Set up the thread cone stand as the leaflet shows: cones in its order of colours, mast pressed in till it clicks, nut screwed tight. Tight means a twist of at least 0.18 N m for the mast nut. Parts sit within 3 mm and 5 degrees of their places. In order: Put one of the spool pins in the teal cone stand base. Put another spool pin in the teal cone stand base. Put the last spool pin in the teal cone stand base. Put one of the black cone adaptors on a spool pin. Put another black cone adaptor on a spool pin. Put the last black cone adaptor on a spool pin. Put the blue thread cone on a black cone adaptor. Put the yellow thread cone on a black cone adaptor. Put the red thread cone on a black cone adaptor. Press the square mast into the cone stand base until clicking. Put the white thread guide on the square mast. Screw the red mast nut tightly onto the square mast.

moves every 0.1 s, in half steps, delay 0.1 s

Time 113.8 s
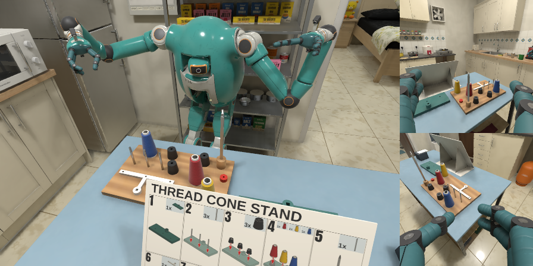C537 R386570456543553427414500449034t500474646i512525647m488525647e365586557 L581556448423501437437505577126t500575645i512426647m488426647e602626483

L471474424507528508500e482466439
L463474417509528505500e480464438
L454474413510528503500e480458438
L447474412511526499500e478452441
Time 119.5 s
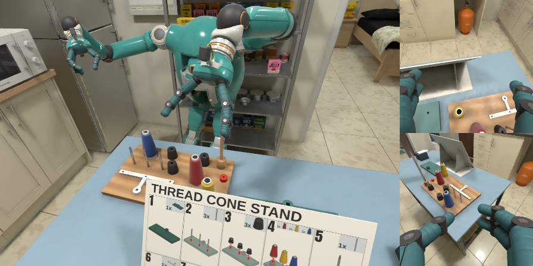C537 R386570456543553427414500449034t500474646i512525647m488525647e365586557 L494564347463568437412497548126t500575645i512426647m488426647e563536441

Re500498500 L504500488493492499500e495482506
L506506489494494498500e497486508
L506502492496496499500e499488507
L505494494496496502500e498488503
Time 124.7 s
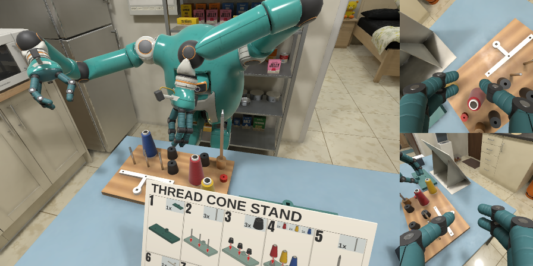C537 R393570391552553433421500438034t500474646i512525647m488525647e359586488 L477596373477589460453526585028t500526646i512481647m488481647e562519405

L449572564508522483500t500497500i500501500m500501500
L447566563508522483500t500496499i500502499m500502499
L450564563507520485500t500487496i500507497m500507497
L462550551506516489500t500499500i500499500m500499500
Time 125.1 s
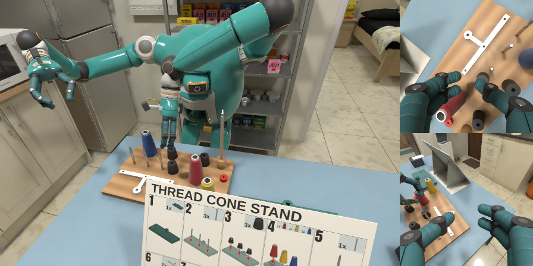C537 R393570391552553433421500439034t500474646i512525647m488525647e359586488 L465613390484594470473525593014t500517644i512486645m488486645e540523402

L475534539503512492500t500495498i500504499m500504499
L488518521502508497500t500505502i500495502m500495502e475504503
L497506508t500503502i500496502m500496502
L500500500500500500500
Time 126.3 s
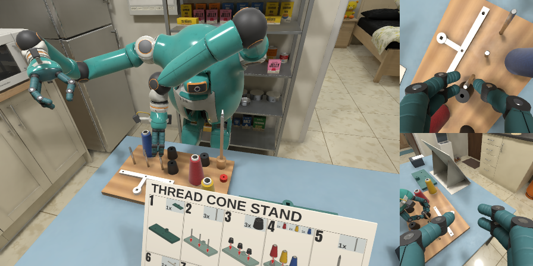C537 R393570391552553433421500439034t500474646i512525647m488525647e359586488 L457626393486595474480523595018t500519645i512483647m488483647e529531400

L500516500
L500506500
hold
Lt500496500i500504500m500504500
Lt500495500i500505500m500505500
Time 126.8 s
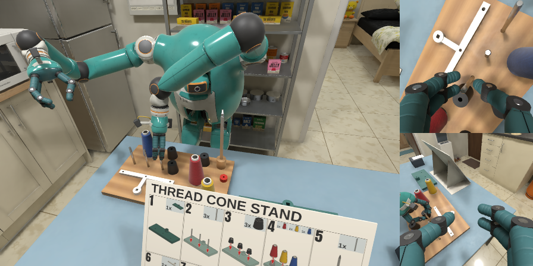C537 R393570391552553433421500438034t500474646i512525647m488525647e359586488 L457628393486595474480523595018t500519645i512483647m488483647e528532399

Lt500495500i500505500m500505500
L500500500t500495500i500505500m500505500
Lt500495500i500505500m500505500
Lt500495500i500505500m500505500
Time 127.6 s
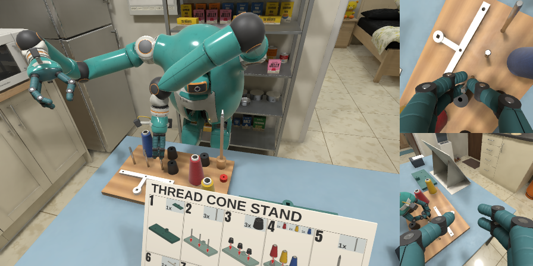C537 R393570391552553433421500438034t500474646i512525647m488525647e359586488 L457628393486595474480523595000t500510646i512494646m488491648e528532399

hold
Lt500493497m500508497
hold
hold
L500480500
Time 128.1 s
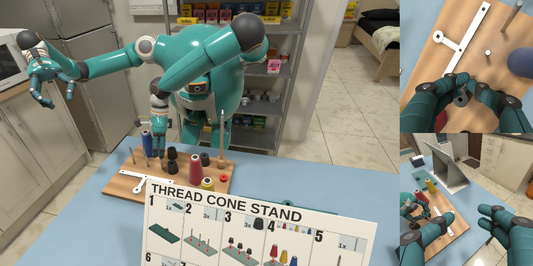C537 R393570391552553433421500438034t500474646i512525647m488525647e359586488 L457628393486595474480523595000t500508645i512497644m488491647e528532399

L498458499
L495440493500498500500
L497430488500496500500e514466514
L508418481500494500500e528458517
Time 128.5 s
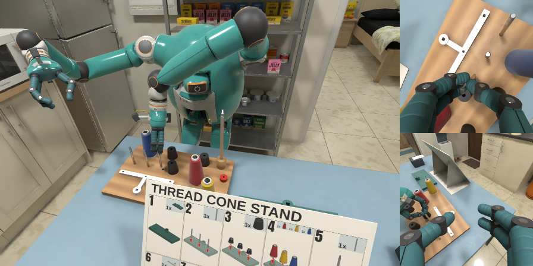C537 R393570391552553433421500438034t500474646i512525647m488525647e359586488 L457620393486595473479523595000t500508645i512497644m488491647e530529401

L526410474500492500500
L549416470501492498500
L566426465500492500500
L580446464500492500500
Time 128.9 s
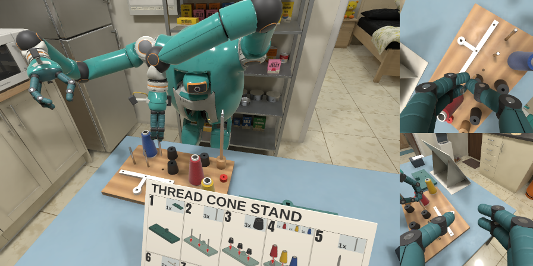C537 R393570391552553433421500438034t500474646i512525647m488525647e359586488 L462602388487595473474523594000t500508645i512497644m488491647e540520404

L587458462498492499500e585486512
L589470458498492499500e584492513
L592480458501492498500e584500513
L594488455501492498500
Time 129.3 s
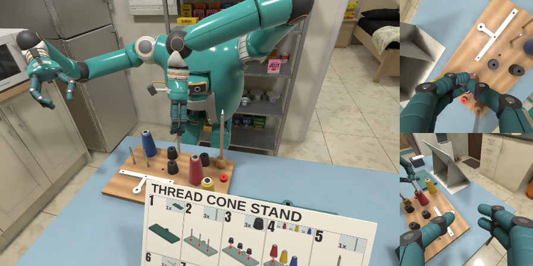C537 R393570391552553433421500438034t500474646i512525647m488525647e359586488 L483592378489595471468524592000t500508645i512497644m488491647e564518406

L597496455500492500500
L596504456498492499500
L594508455498492499500
L593512454501492498500t500495498m500509496e562522519
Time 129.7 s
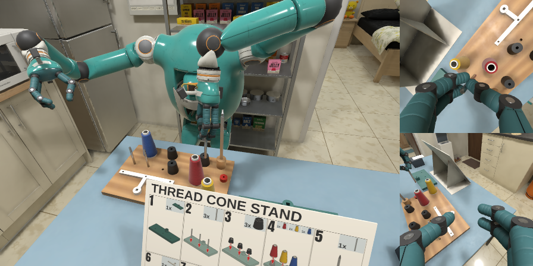C537 R393570391552553433421500438034t500474646i512525647m488525647e359586488 L501591369490595471464524590000t500508645i512497644m488491647e577521409

L591516453501492498500e556522519
L590520451498492499500e553524520
L591524453498492499500e549526519
L590528454500492500500e542528515
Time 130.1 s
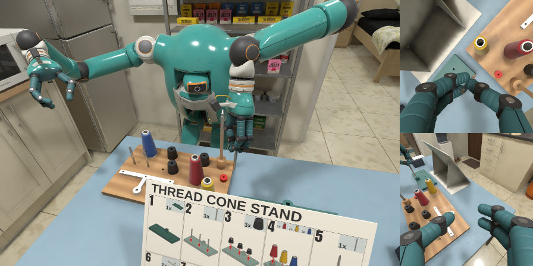C537 R393570391552553433421500438034t500474646i512525647m488525647e359586488 L524595358492595470458524587000t500508645i512497644m488491647e593528414

L590528451500492500500e539528515
L587532452498492499500e533526513
L585534450498492499500e525522510
L585536450498492499500e518518507
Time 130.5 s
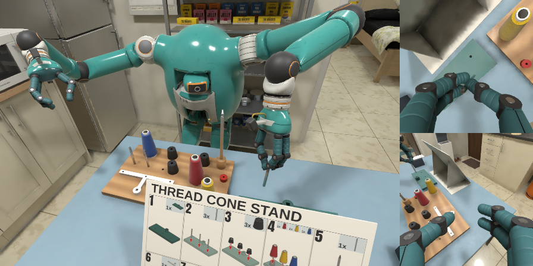C537 R393570391552553433421500438034t500474646i512525647m488525647e359586488 L543602347494595470453524585000t500508645i512497644m488491647e600534416

L584540452500492500500
L583542454500492500500
L581542452498492499500
L579546453498492499500
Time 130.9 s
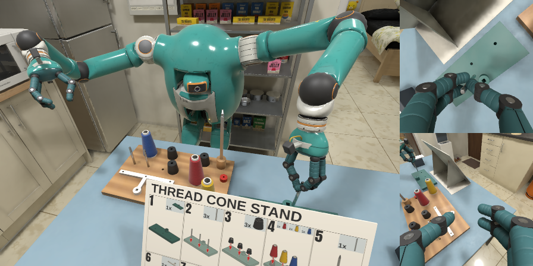C537 R393570391552553433421500439034t500474646i512525647m488525647e359586488 L562610336496595470448524582000t500508645i512497644m488491647e602539416

L572546455498494499500
L557538464498494499500
L538528474
L518516487
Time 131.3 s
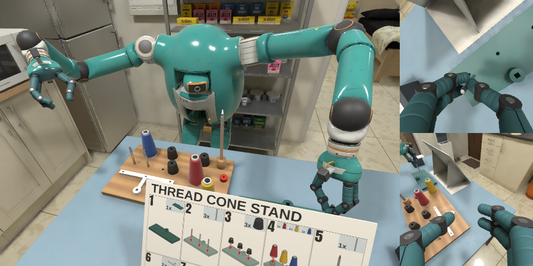C537 R393570391552553433421500439034t500474646i512525647m488525647e359586488 L576620328498595469444524579000t500508645i512497644m488491647e601543413

hold
hold
hold
hold
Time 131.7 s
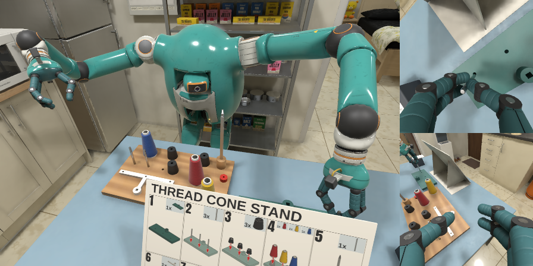C537 R393570391552553433421500438034t500474646i512525647m488525647e359586488 L577621326498595469444525579000t500508645i512497644m488491647e601544413

L500502500
L498506499
L497510498
L498508496498500499500e494498495
L500506497e494496495
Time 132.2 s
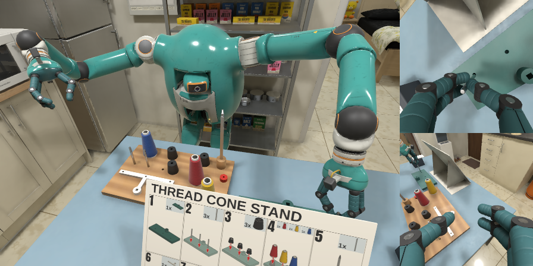C537 R393570391552553433421500438034t500474646i512525647m488525647e359586488 L577622326498595469444525579000t500508645i512497644m488491647e600544412

L498504499
hold
L500504500
L499504502
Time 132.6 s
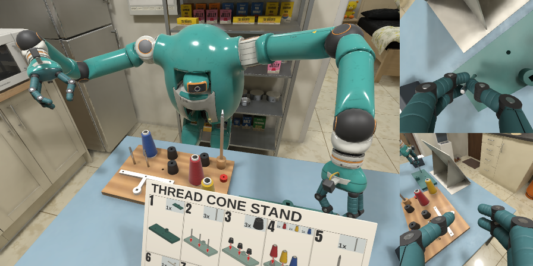C537 R393570391552553433421500438034t500474646i512525647m488525647e359586488 L577623326498595468444525579000t500508645i512497644m488491647e600544412

L499504502
L500504500
L500508500
L498510499
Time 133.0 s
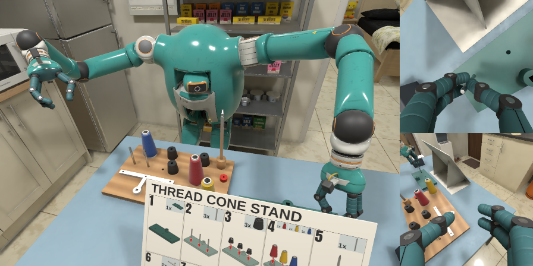C537 R393570391552553433421500438034t500474646i512525647m488525647e359586488 L577624326498595468444525579000t500508645i512497644m488491647e600544411

L500510500
L500510500
L500510500
hold
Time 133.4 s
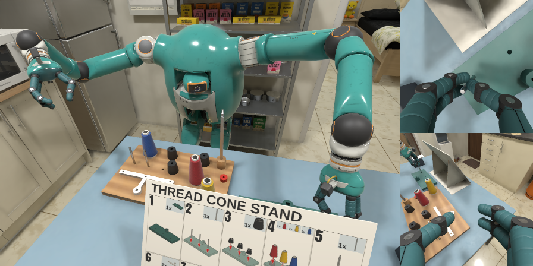C537 R393570391552553433421500438034t500474646i512525647m488525647e359586488 L577627326498595468444525579000t500508645i512497644m488491647e599545411

hold
hold
Lt500497499m500505498
Lt500499500i500501500m500501500
Lt500502500i500498500m500498500
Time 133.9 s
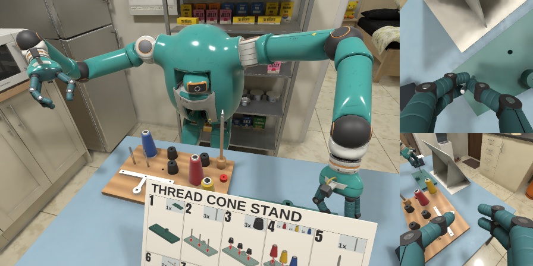C537 R393570391552553433421500438034t500474646i512525647m488525647e359586488 L577627326498595468444525579000t500509645i512497644m488491647e599545411

Lt500503500i500497500m500497500
Lt500504499i500495500m500496499
Lt500507500i500490501m500493500
Li500490502
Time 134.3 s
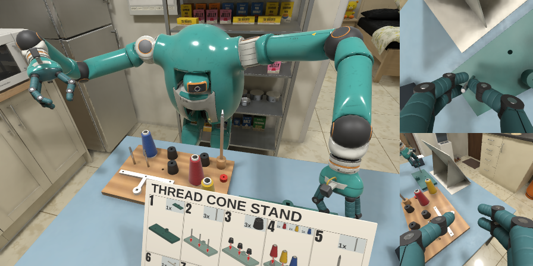C537 R393570391552553433421500438034t500474646i512525647m488525647e359586488 L577627326498595468444525579003t500511645i512495644m488488647e599545411

Lt500505501i500492502m500496500
Li500495502
Li500497501
Lt500501500
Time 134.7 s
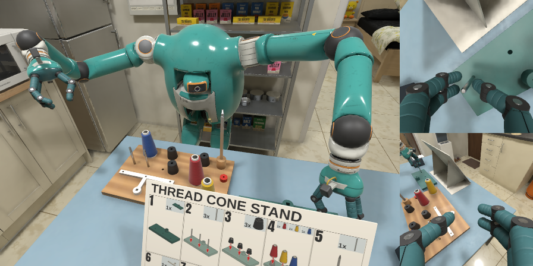C537 R393570391552553433421500438034t500474646i512525647m488525647e359586488 L577627326498595468444525579017t500518646i512484646m488483647e599545411

hold
Li500499500
hold
hold
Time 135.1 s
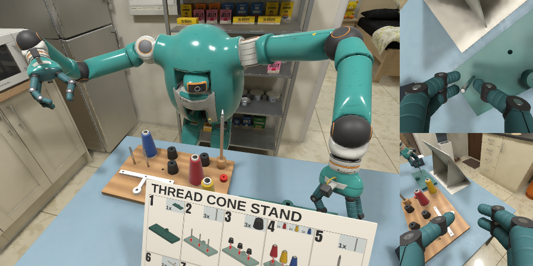C537 R393570391552553433421500438034t500474646i512525647m488525647e359586488 L577627326498595468444525579019t500518645i512483647m488482647e599545411

L500476500
L496450502
L475438516500504500500
L454440530503506500500
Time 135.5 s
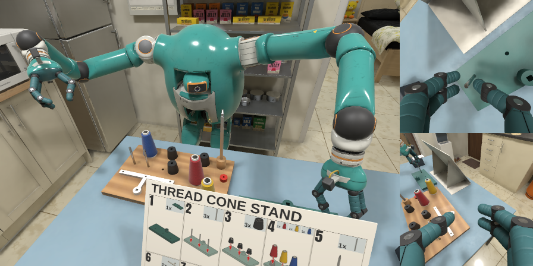C537 R393570391552553433421500438034t500474646i512525647m488525647e359586488 L576620326498595468444526579019t500519645i512483647m488482647e600543412

L430452539502508501500
L414466544500510500500e495476506
L406478548500512500500e489476501
L403484545502512501500e482480493
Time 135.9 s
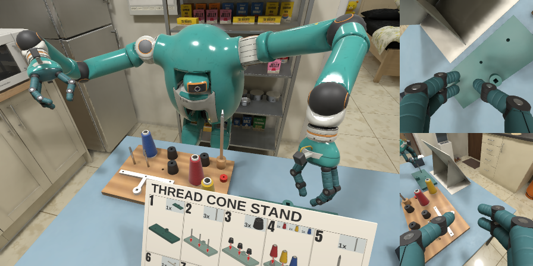C537 R393570391552553433421500438034t500474646i512525647m488525647e359586488 L557610336496595469451525583019t500519645i512483647m488482647e600537415

L404490547502510501500
L401492547502510501500
L403496545500512500500
L401498544500512500500e458478479
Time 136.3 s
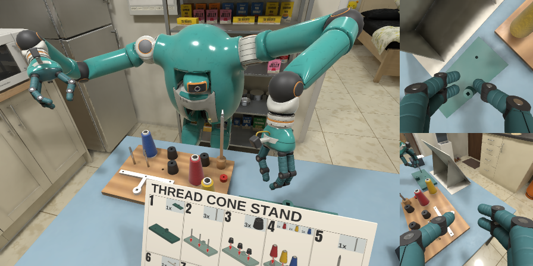C537 R393570391552553433421500438034t500474646i512525647m488525647e359586488 L538608345493595469457525587019t500519645i512483647m488482647e596535413

L401498544502510501500
L401498544502510501500
L403500545502512501500
L403502545502512501500
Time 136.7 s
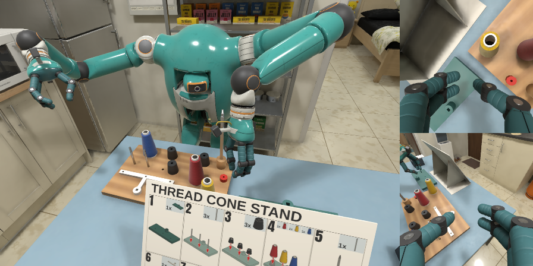C537 R393570391552553433421500439034t500474646i512525647m488525647e359586488 L514608356490595470465525590019t500519645i512483647m488482647e583530406

L403502545500510500500e435482479
L401502544499510502500e424482480
L401502544500512503500e424486483
L401502544502512501500
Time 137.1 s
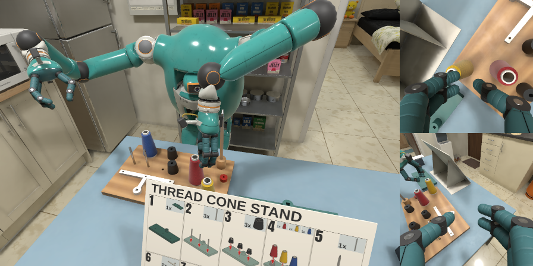C537 R393570391552553433421500439034t500474646i512525647m488525647e359586488 L493609366488595471473525593019t500519645i512483647m488482647e567527402

L403502545500510500500
L403504545499510502500
L403504545500512503500e416496497
L403506545502512501500
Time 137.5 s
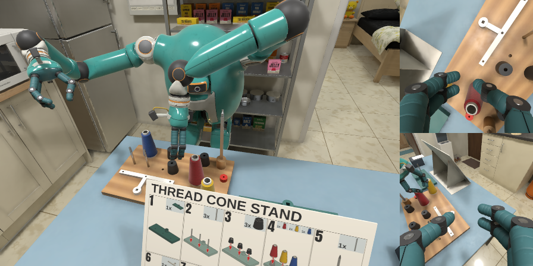C537 R393570391552553433421500439034t500474646i512525647m488525647e359586488 L471610376485595473480524595019t500519645i512483647m488482647e549526400

L403506548500510500500
L406510551500510500500
L408508552500512503500
L409512553500512503500
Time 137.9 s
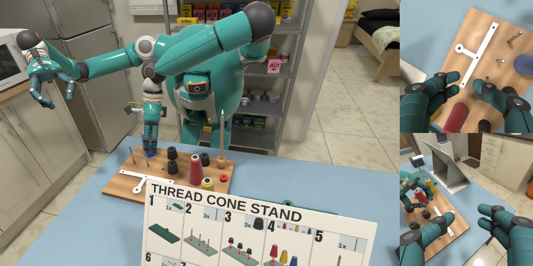C537 R393570391552553433421500439034t500474646i512525647m488525647e359586488 L453611386484595474487524596019t500519645i512483647m488482647e534527400

L416518558499510502500e417514521
L424524560500510500500e423510526
L445524553502510501500e445512520
L466522542e463510514
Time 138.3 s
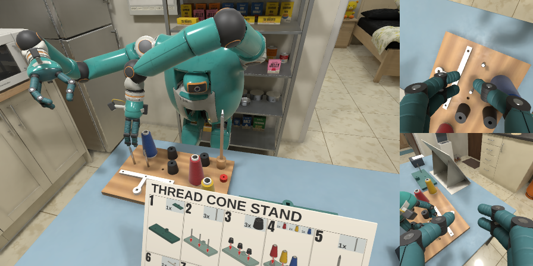C537 R393570391552553433421500439034t500474646i512525647m488525647e359586488 L435615398481595476495524597019t500519645i512483647m488482647e517530405

L485512522499502502500e485506506
L495502506499502502500
hold
hold
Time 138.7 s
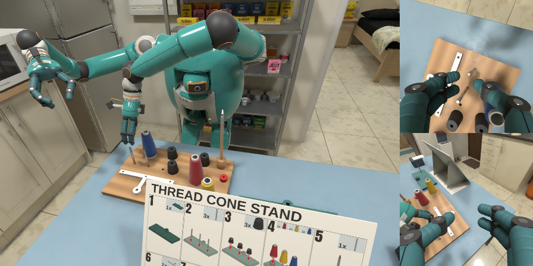C537 R393570391552553433421500438034t500474646i512525647m488525647e359586488 L432618403480595476496524597019t500519645i512483647m488482647e512532406

L488514498
L477528497
L480536497498500499500
L488534498
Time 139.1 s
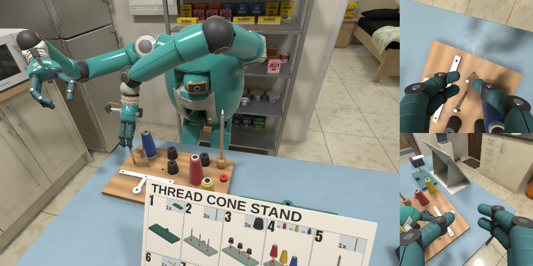C537 R393570391552553433421500439034t500474646i512525647m488525647e359586488 L429622402480595476496524597019t500519645i512483647m488482647e508536407

L494532501
L498528499
L501518498
L500506500
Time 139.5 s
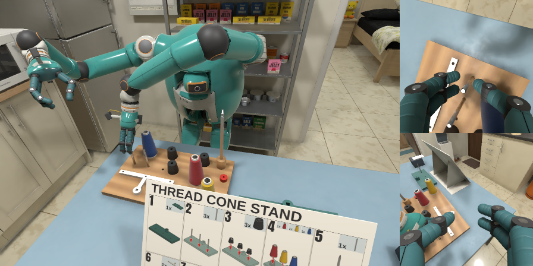C537 R393570391552553433421500438034t500474646i512525647m488525647e359586488 L428628402480595475496525597019t500519645i512483647m488482647e506539407

hold
Lt500496500i500504500m500504500
L500500500t500495500i500505500m500505500
Lt500495500i500505500m500505500
Lt500495500i500505500m500505500
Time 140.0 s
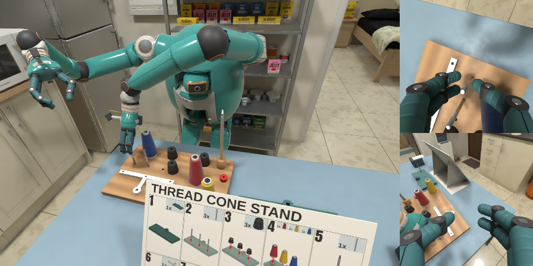C537 R393570391552553433421500438034t500474646i512525647m488525647e359586488 L428628402480595475496525597014t500516645i512485647m488485647e506539407

Lt500495500i500505500m500505500
Lt500495500i500505500m500505500
Lt500495500i500506500m500505500
Lt500499500i500501500m500501500
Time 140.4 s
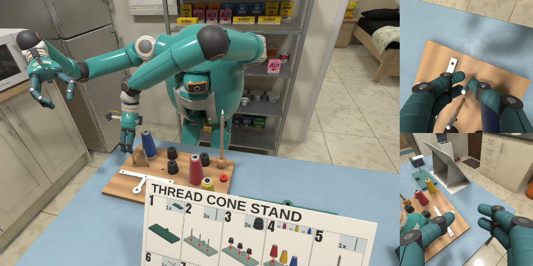C537 R393570391552553433421500438034t500474646i512525647m488525647e359586488 L428628402480595475496525597003t500510646i512491647m488490647e506539407

Lt500497498i500502498m500504498
Lt500494497i500503498m500506497
Lt500492496i500505497m500508496
Lm500507497
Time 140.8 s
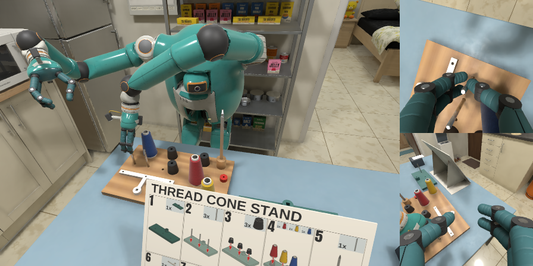C537 R393570391552553433421500438034t500474646i512525647m488525647e359586488 L428628402480595475496525597000t500509645i512494645m488491647e506539407

Lt500493497i500503499m500508497
hold
Lt500496499i500500501m500506498
L500498500t500498499i500498501m500504498
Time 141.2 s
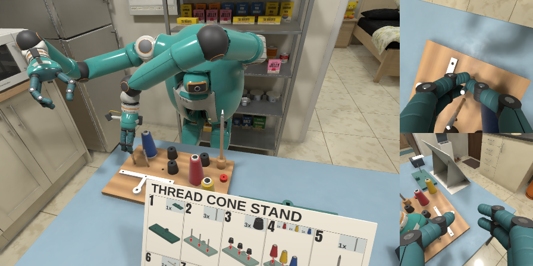C537 R393570391552553433421500438034t500474646i512525647m488525647e359586488 L428628402480595475496525597000t500508645i512497644m488491647e506539407

L500480500t500498499
L501458498
L510442487500498500500
L521436473500494500500
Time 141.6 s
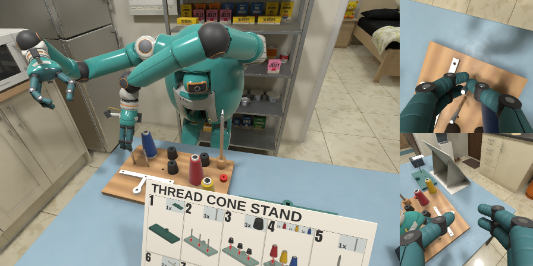C537 R393570391552553433421500438034t500474646i512525647m488525647e359586488 L429622402480595475496525597000t500508645i512495645m488491646e509535407

L534428461500490500500e545456495
L547424453500488500500
L558428449500490500500
L565436447500490500500
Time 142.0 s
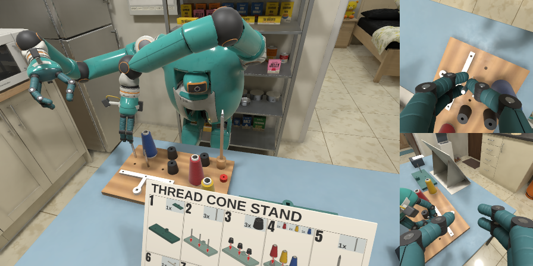C537 R393570391552553433421500438034t500474646i512525647m488525647e359586488 L435609394482595474490525596000t500508645i512495645m488491646e517529406

L572444448500488500500
L578450450500488500500
L584460449501490498500e577478497
L588468450501490498500
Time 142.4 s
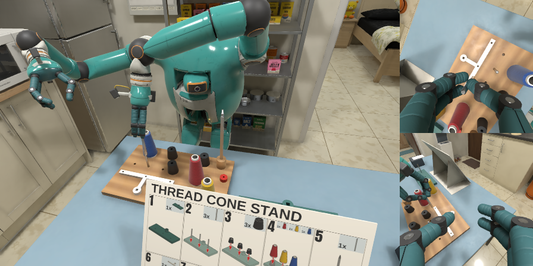C537 R393570391552553433421500438034t500474646i512525647m488525647e359586488 L453595381483595472481525595000t500508645i512495645m488491646e538522403

L591474450500488500500
L593480451500488500500
L596488453501490498500
L597494455500490497500e578502508
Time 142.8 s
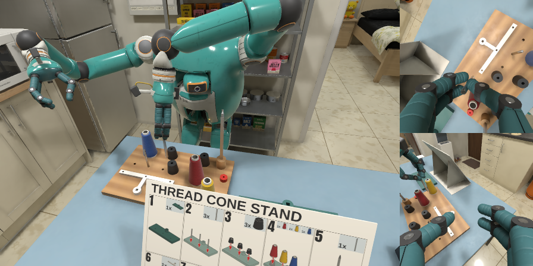C537 R393570391552553433421500438034t500474646i512525647m488525647e359586488 L473590371485595471474524593000t500508645i512495645m488491646e556521403

L598500458498488499500e575504511
L598506460500488500500e577510513
L598512460500490500500e574516513
L598518460500490500500e568520514
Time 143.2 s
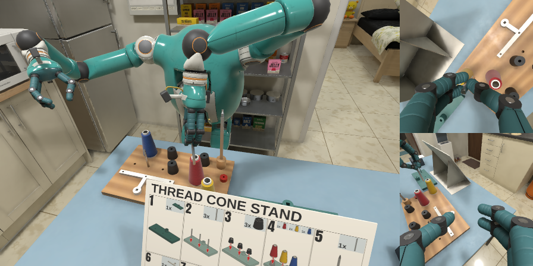C537 R393569391552553433421500438034t500474646i512525647m488525647e359586488 L495590361488595470466524591000t500508645i512495645m488491646e573523406

L597526462501488498500e563522514
L595530463500488497500
L593536464498488499500
L593542464500490500500
